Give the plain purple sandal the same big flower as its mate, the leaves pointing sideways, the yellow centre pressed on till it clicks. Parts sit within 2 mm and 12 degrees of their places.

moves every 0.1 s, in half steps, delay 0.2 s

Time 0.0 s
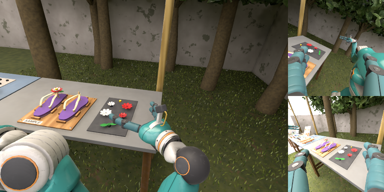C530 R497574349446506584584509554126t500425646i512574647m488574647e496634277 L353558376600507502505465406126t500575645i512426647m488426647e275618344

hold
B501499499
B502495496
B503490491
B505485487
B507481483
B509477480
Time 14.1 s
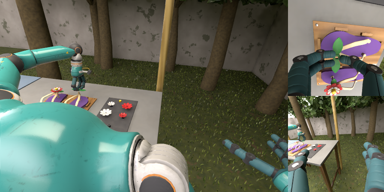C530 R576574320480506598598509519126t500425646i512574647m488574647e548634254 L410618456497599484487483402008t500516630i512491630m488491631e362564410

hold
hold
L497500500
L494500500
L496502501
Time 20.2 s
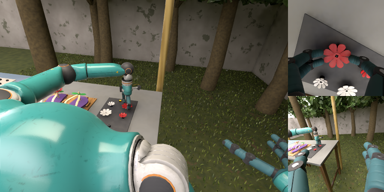C530 R576574320480506598598509519126t500425646i512574647m488574647e548634254 L483635446500600500526500403053t500536633i512465634m488466634e413575419

Lt500495499i500504499
Li500503499m500502500
hold
Lt500498499
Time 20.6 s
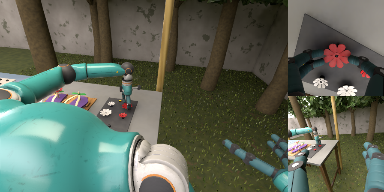C530 R576574320480506598598509519126t500425646i512574647m488574647e548634254 L483635446500600500526500403050t500533632i512466634m488467633e413575419

Lt500497499i500502500
Li500503499m500503499
L500496500t500496498
L500490500
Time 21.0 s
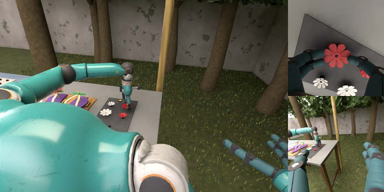C530 R576574320480506598598509519126t500425646i512574647m488574647e548634254 L483635446500600500526500403049t500533632i512467633m488467633e413575419

L500482500t500494498i500504499m500504499
L500476500
L500472500
L500472500
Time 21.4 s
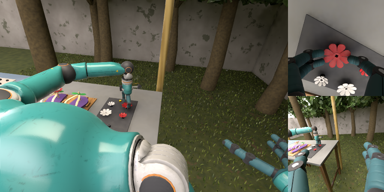C530 R576574320480506598598509519126t500425646i512574647m488574647e548634254 L483632446499600500526500403049t500533632i512467633m488467633e413573419

L500476500
L500484500
L500492500
hold
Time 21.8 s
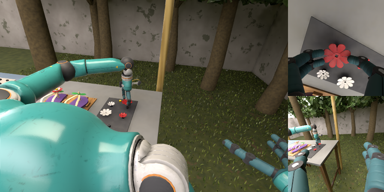C530 R576574320480506598598509519126t500425646i512574647m488574647e548634254 L483627446500600500526500403049t500533632i512467633m488467633e413571419

hold
hold
L494486500503500497500
L487470501507500493500
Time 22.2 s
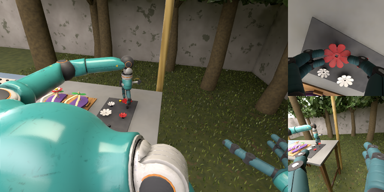C530 R576574320480506598598509519126t500425646i512574647m488574647e548634254 L483626446500600500526500403049t500533632i512467633m488467633e413571419

L466462504517500487500
L442460505528500483500
L411462506532500484500
L389466510533502486500
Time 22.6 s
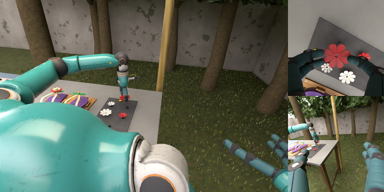C530 R576574320480506598598509519126t500425646i512574647m488574647e548634254 L475618447509599513527511404049t500533632i512467633m488467633e398567420

L381474512524502494500
L381480512511502503500
L381488515503502509500
L379494517500500511500
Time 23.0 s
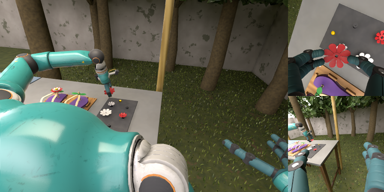C530 R576574320480506598598509519126t500425646i512574647m488574647e548634254 L450612450514594531526527407049t500533632i512467633m488467633e369564413

L379500517488500514500
L382504517475502515500
L403510516468502513500e477488484
L427514513468500510500
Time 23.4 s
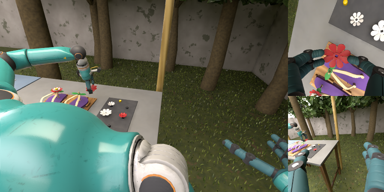C530 R576574320480506598598509519126t500425646i512574647m488574647e548634254 L423612454505597523523521405049t500533632i512467633m488467633e354561405

L449516509476500506500
L466518507484500504500
L481516504491500503500
L493514501
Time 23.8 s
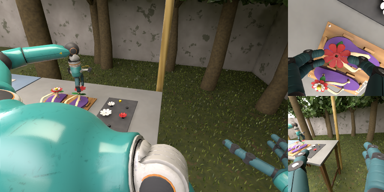C530 R576574320480506598598509519126t500425646i512574647m488574647e548634254 L411615456500600504522504403049t500533632i512467633m488467633e354561404

hold
hold
hold
L499500499
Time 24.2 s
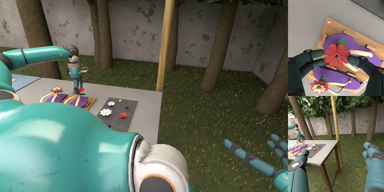C530 R576574320480506598598509519126t500425646i512574647m488574647e548634254 L410617456500600503522503402049t500533632i512467633m488467633e354561404

L496502498
L496502498
L499504499
L500506500
L500508500
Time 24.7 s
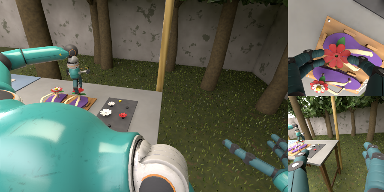C530 R576574320480506598598509519126t500425646i512574647m488574647e548634254 L409617456500600503522503402049t500533632i512467633m488467633e353561404

L500510500
L500510500
L500510500
L500510500
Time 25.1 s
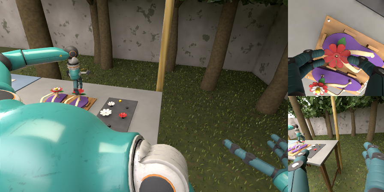C530 R576574320480506598598509519126t500425646i512574647m488574647e548634254 L409619456500600503522503402049t500533632i512467633m488467633e353562404

L500508500
hold
hold
hold
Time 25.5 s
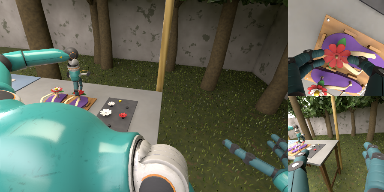C530 R576574320480506598598509519126t500425646i512574647m488574647e548634254 L409621456500600503522503402049t500533632i512467633m488467633e353563404

Lt500495499
L500498500t500498501i500500502m500500502
L500496500t500503505i500497504m500497504
L500492500t500505506i500494506m500497505
L501486499501500499500t500506504m500495504
L504480499504500499500
L519476496517498498500t500501500
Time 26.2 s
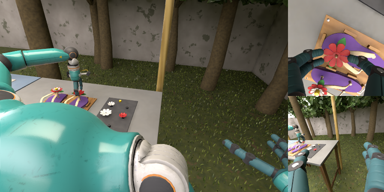C530 R576574320480506598598509519126t500425646i512574647m488574647e548634254 L409620456500600503522503402054t500536636i512464637m488465637e353562404

L540476493528498495500
L570480487536494491500
L598486485536492486500t500501501
L617496485522490485500t500501501
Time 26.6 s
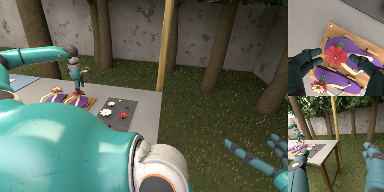C530 R576574320480506598598509519126t500425646i512574647m488574647e548634254 L414615455502599515523514404060t500539638i512461640m488462639e351560402

L622506485502490487500e573518549
L616518490479490495500e603518558
L604528494463492504500e618520554
L578534496463494510500
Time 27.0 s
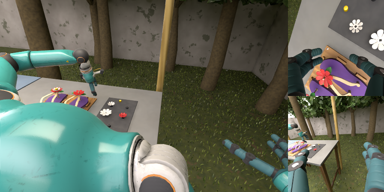C530 R576574320481506598598509519126t500425646i512574647m488574647e548634254 L438614452510594531532526409061t500539639i512461640m488462639e361563409

L551536496468498513500
L530536497478500509500
L517532498488500505500
L507526499
